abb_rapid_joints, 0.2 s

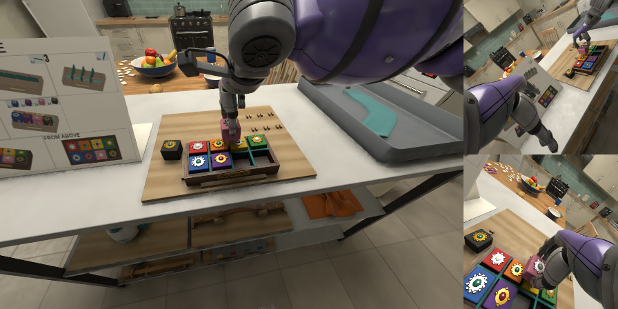R joints 143 38 -90 121 69 -87 83, 516 -63 117, 1 0 -100, 100 0 1, 40, tips 15 17 124, 23 72 126, 6 72 126, -10 42 56. L joints 153 89 -63 112 112 -102 7, 363 363 274, 0 -1 -100, -91 42 0, 96, tips 15 12 123, 21 -106 124, 4 -106 125, -13 -107 122. Torso joints 269. Base. Head -10 46. Camera 206 -14 332, 68 -12 -72, -17 -99 0
T_ROB_R: MoveAbsJ [142.6,37.7,-90.2,120.5,69.1,-87.1,83.5], vmax, fine, tool0;
T_ROB_R: g_MoveTo 40.2;
T_ROB_R: Set_thumb [14.7,16.6,124.4];
T_ROB_R: Set_index [23.2,71.9,125.5];
T_ROB_R: Set_middle [6.2,71.7,125.5];
T_ROB_R: Set_ring [-9.9,42.2,55.7];
T_ROB_L: MoveAbsJ [153.3,89.2,-62.7,111.6,111.6,-102.4,7.4], vmax, fine, tool0;
T_ROB_L: g_MoveTo 96.0;
T_ROB_L: Set_thumb [15.0,12.0,123.1];
T_ROB_L: Set_index [21.1,-105.7,124.2];
T_ROB_L: Set_middle [4.0,-106.2,125.3];
T_ROB_L: Set_ring [-12.5,-106.9,121.5];
Set_torso [269.4];
Set_base [0.0,0.0,0.0];
Set_head [-9.7,46.2];

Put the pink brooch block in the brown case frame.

T_ROB_R: MoveAbsJ [143.0,41.6,-88.5,130.0,71.0,-90.5,88.2], vmax, fine, tool0;
T_ROB_R: g_MoveTo 25.7;
T_ROB_R: Set_thumb [15.3,32.0,122.2];
T_ROB_R: Set_index [22.7,65.7,124.4];
T_ROB_R: Set_middle [5.6,63.9,123.3];
T_ROB_R: Set_ring [-9.9,41.9,56.4];
T_ROB_L: MoveAbsJ [153.2,89.2,-62.8,111.6,111.5,-102.3,7.3], vmax, fine, tool0;
